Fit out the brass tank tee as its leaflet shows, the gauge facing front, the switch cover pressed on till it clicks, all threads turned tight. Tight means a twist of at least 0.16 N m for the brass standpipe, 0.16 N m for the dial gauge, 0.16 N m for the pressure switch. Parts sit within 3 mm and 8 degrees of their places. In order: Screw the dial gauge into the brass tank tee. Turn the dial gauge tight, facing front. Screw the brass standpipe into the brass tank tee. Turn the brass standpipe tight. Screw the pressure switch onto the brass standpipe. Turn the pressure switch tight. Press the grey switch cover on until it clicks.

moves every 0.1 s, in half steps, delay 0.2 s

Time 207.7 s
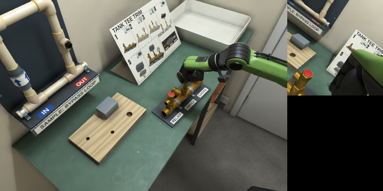C550 R540649396482598511417479551000t521544580i518544623m506544574r490540566e640617361

R510500566500514500500i499504501
R533500558500514500500i499504501
R550502543500514500500
R566504525500512500500i499500500
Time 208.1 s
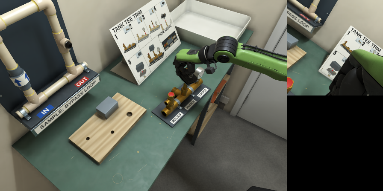C550 R536649408483598512421479557000t521544580i517546624m506544574r490540566e634612366

R570502505500508500500i500497499
R564500479
R552500461500498500500i501495499
R532500444500492500500
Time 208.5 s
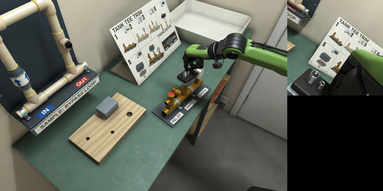C550 R547649413484598513426479564000t521544580i517550625m506544574r490540566e644614370

R514500436500486500500i500498499
R489500433500484500500
R469502441500484500500
R450502457500486500500
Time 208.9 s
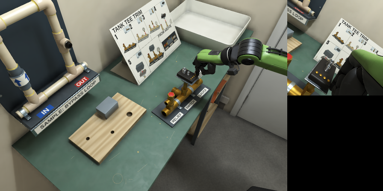C550 R555649404483598513423479560000t521544580i518546624m506544574r490540566e654618368

R438502473501488498500
R435500495i499505502
R437500516500498500500
R449500540500504500500i499506502
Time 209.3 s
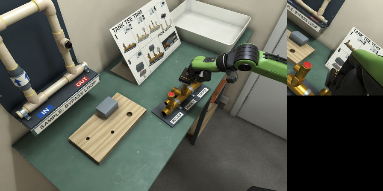C550 R546649395482598511417479552000t521544580i518545623m506544574r490540566e647619362

R465502553500508500500
R489500563500512500500
R509500563500514500500
R525498555502514501500
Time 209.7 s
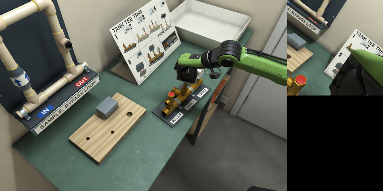C550 R536649401483598511418480553000t521544580i517547624m506544574r490540566e635614363

R535500540502512501500
R540504526500510500500i500501500
R536504516500508500500
R530502506
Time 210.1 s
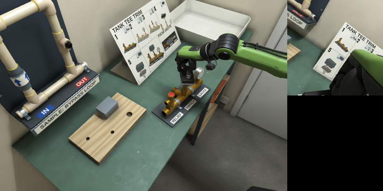C550 R539649412484598513423479560000t521545580i517549625m506544574r490540566e636612368

R526500501500504500500i500499500
Ri500498499
R513502499
Ri500495499
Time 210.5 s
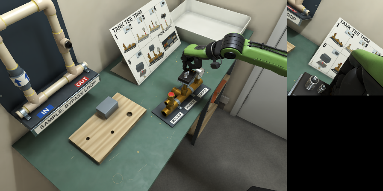C550 R544649414484598513426479563000t521544580i517551625m506544574r490540566e642613370

hold
Ri501495498
Ri501495498
R507500497
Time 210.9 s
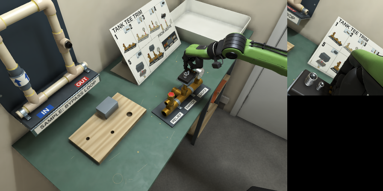C550 R545649414484598513426479564000t521544580i516552626m506544574r490540566e642614370

R510500497i501493498
Ri501492498
hold
hold
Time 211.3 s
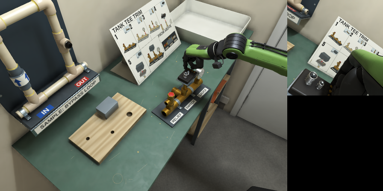C550 R546649414484598513426479564000t521544580i516554626m506544574r490540566e643614370

Ri501489496
Ri502488496
R508500496i502488496
R509500494
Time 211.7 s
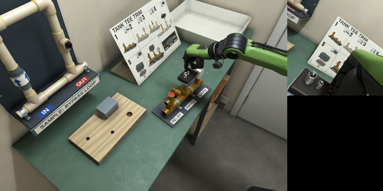C550 R546649414484598514426479564000t521544580i516552626m506544574r490540566e643614371

Ri502489496
R507500493i502488496
hold
Ri502488495
